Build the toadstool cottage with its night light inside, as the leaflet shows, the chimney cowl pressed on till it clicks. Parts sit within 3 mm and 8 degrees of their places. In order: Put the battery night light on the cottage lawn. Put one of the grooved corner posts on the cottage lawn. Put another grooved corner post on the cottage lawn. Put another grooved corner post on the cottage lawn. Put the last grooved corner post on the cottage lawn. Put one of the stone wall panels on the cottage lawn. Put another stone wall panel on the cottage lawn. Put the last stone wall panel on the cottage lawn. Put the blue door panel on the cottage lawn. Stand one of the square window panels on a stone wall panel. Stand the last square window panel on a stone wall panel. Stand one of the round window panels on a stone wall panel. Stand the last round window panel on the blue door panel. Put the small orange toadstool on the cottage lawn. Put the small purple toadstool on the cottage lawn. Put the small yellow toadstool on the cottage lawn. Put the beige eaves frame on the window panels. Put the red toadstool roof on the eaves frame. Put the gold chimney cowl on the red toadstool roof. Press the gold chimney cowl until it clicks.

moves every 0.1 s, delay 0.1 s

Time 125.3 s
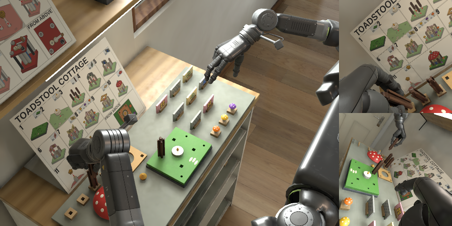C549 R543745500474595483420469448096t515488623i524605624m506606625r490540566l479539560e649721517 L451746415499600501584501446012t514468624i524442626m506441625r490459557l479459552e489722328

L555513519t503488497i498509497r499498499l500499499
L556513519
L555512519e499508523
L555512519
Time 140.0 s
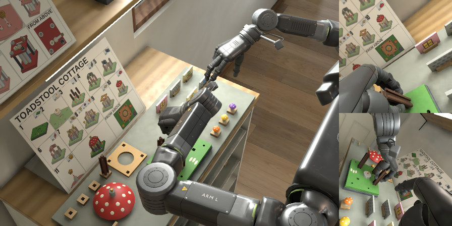C549 R543745500474595483420469448096t515488623i524605624m506606625r490540566l479539560e648721517 L502770462499600498589499455012t515467624i524440625m506440626r490457556l478458551e493718378

hold
Lt500490497i499504499
Lt500496499i500502500m500502499
Lt500501500i500499500m500499500
Lt500501500m500499500
Lt500502500i500498500m500498500
Lt500502500i500498500m500498500
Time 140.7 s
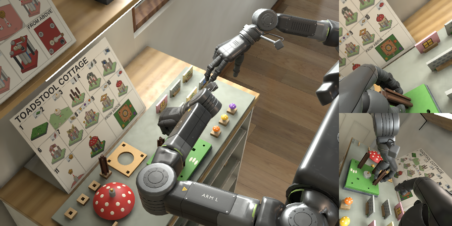C549 R543745500474595483420469448096t515488623i524605624m506606625r490540566l479539560e648721517 L502770462499600498589499455015t515469625i524438625m506439626r490457556l478458551e493718378

Lt500505500i500495500m500495500
Lt500507500i500493500m500492500r500501502l500501501
Li500495500r500502506l500502503
Lt500503500r500502504l500502505
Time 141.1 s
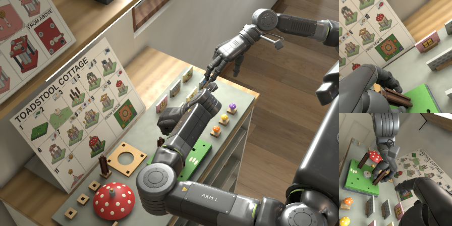C549 R543745500474595483420469448096t515488623i524605624m506606625r490540566l479539560e648721517 L502770462499600498589499455027t515474625i524432625m506432626r490458557l478458551e493719378

Lr500502507l501501503
Ll501502504
Lr500500504l501502503
L500490499r500500502e500492502
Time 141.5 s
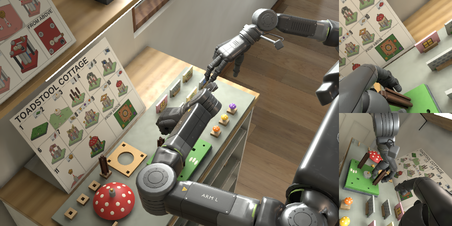C549 R543745500474595483420469448096t515488623i524605624m506606625r490540566l479539560e648721517 L502770462499600498589499455031t515476625i524431625m506430626r491460564l478460556e493718378

L500479499l500500502e499486502
L501469499e499482502
L501466498m500501499
L498464498l500499501
